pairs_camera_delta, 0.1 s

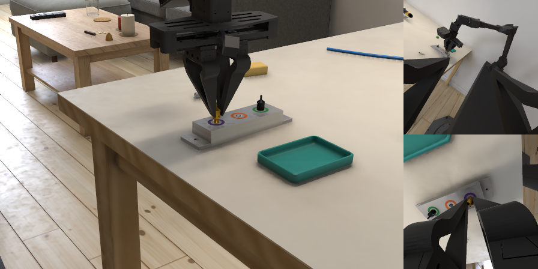R 16 -35 658, 0 91 41, -87 20 -46, 9. L -328 -265 722, 76 37 -53, -58 4 -81, 66. Camera 275, 0 -92 -40

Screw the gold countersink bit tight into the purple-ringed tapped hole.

R: position x=+1 y=+0 z=+0 rotation rx=+0.0 ry=+21.4 rz=+9.5 grip=-9 | L: position x=+0 y=+0 z=+0 rotation rx=+0.0 ry=+0.0 rz=-0.1
